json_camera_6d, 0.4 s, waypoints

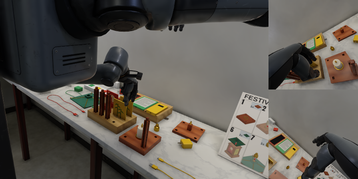R 137 -251 773, -10 93 36, 53 -26 81, 96, tips 17 -13 122, 29 106 123, 6 107 125, -18 107 121. L -22 46 808, -9 92 38, -38 33 -86, 30, tips 16 -23 124, 26 -70 125, 6 -70 124, -13 -40 66. Base. Camera 537, 10 -93 -36
{"right": {"position": [0.137, -0.251, 0.773], "rotation": [-0.841, -0.275, 0.466, 0.532, -0.259, 0.806], "gripper": 0.096, "thumb": [0.017, -0.013, 0.122], "index": [0.029, 0.106, 0.123], "middle": [0.006, 0.107, 0.125], "ring": [-0.018, 0.107, 0.121]}, "left": {"position": [-0.022, 0.046, 0.808], "rotation": [0.920, 0.222, -0.322, -0.381, 0.327, -0.865], "gripper": 0.030, "thumb": [0.016, -0.023, 0.124], "index": [0.026, -0.070, 0.125], "middle": [0.006, -0.070, 0.124], "ring": [-0.013, -0.040, 0.066]}, "base": [0.000, 0.000, 0.000]}

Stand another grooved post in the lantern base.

{"right": {"position": [0.137, -0.250, 0.772], "rotation": [-0.841, -0.275, 0.466, 0.531, -0.259, 0.807], "gripper": 0.096, "thumb": [0.017, -0.013, 0.122], "index": [0.029, 0.106, 0.124], "middle": [0.006, 0.107, 0.125], "ring": [-0.018, 0.107, 0.121]}, "left": {"position": [-0.118, -0.014, 0.894], "rotation": [0.919, 0.228, -0.322, -0.380, 0.295, -0.877], "gripper": 0.031, "thumb": [0.017, -0.023, 0.124], "index": [0.026, -0.071, 0.125], "middle": [0.006, -0.070, 0.124], "ring": [-0.013, -0.041, 0.066]}, "base": [0.000, 0.000, 0.000]}
